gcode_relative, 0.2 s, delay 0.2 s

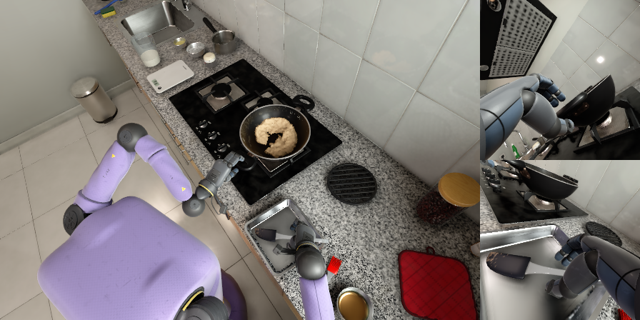R 452 -325 18, -5 33 -94, 99 15 0, 40, tips 17 12 106, 26 68 106, 7 68 106. L 537 -60 128, 82 -2 -57, -57 2 -82, 36, tips 17 -14 105, 26 -66 106, 7 -66 106. Camera 201 -420 891, 39 39 -83, 57 -81 -12

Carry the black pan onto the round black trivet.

T1 G91 G1 X0.8 Y0.3 Z9.5 A0.0 B0.0 C0.0 S41.9
T2 G91 G1 X0.0 Y0.1 Z0.0 A0.0 B0.0 C0.0 S24.5
T2 M100 (thumb) 0.0 -1.0 0.0
T2 M100 (index) 0.0 1.7 0.0
T2 M100 (middle) 0.0 1.7 0.0
